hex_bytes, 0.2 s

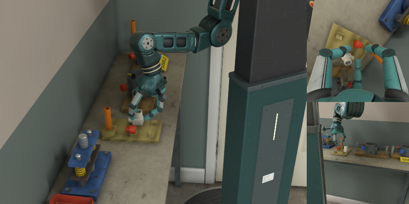R -72 717 1135, -39 92 -6, -92 -38 11, 41, tips 0 -29 152, 25 15 152, -25 14 152. Base. Camera 812, -2 51 86, 100 3 0

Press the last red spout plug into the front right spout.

8247C08E18D2793862B76800800800800800800800800800800800800
